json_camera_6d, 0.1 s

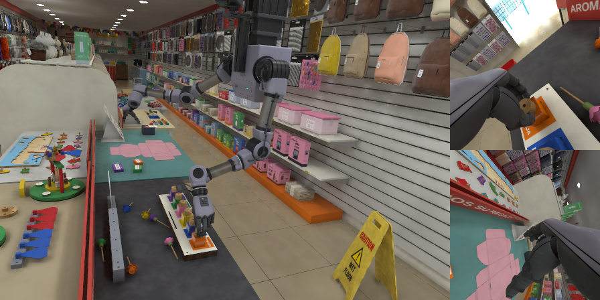R -625 -214 2004, 9 63 77, -85 -36 39, 96, tips 15 -12 123, 26 105 124, 5 106 125, -16 106 122, -40 102 103. L -106 321 1192, -8 96 28, -35 -29 89, 31, tips 15 -24 124, 22 -69 126, 5 -69 126, -11 -41 66, -27 -38 60. Base. Camera 745, 8 -96 -28
{"right": {"position": [-0.625, -0.214, 2.004], "rotation": [-0.525, 0.686, -0.505, -0.847, -0.358, 0.393], "gripper": 0.096, "thumb": [0.015, -0.012, 0.123], "index": [0.026, 0.105, 0.124], "middle": [0.005, 0.106, 0.125], "ring": [-0.016, 0.106, 0.122], "little": [-0.040, 0.102, 0.103]}, "left": {"position": [-0.106, 0.321, 1.192], "rotation": [-0.932, 0.026, -0.361, -0.353, -0.293, 0.889], "gripper": 0.031, "thumb": [0.015, -0.024, 0.124], "index": [0.022, -0.069, 0.126], "middle": [0.005, -0.069, 0.126], "ring": [-0.011, -0.041, 0.066], "little": [-0.027, -0.038, 0.060]}, "base": [0.000, 0.000, 0.000]}

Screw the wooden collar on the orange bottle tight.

{"right": {"position": [-0.625, -0.214, 2.004], "rotation": [-0.525, 0.686, -0.505, -0.847, -0.358, 0.393], "gripper": 0.096, "thumb": [0.015, -0.012, 0.123], "index": [0.026, 0.105, 0.124], "middle": [0.005, 0.106, 0.125], "ring": [-0.016, 0.106, 0.122], "little": [-0.040, 0.102, 0.103]}, "left": {"position": [-0.106, 0.321, 1.192], "rotation": [-0.974, -0.018, -0.225, -0.210, -0.294, 0.933], "gripper": 0.020, "thumb": [0.015, -0.027, 0.124], "index": [0.022, -0.064, 0.126], "middle": [0.005, -0.067, 0.125], "ring": [-0.011, -0.041, 0.066], "little": [-0.027, -0.038, 0.060]}, "base": [0.000, 0.000, 0.000]}
